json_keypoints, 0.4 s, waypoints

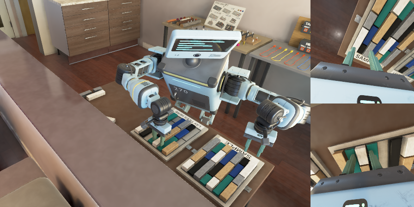R 543 24 40, -1 0 -100, -28 -96 0, 40. L 475 433 141, 0 -1 -100, 0 -100 1, 40. Base. Camera 1289 375 842, -73 -37 -58, -49 87 6
{"right": {"points": [543.7, 23.6, 160.4, 551.3, 52.7, 40.4, 534.3, -5.2, 40.4]}, "left": {"points": [475.1, 434.1, 260.7, 475.3, 402.8, 141.0, 475.1, 463.0, 140.4]}, "base": [0.0, 0.0, 0.000]}

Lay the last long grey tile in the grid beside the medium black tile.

{"right": {"points": [543.2, 21.3, 178.9, 550.9, 50.5, 58.9, 534.4, -7.5, 58.9]}, "left": {"points": [475.0, 434.1, 260.6, 475.2, 402.8, 140.9, 475.1, 463.0, 140.3]}, "base": [-0.2, -0.2, 0.000]}
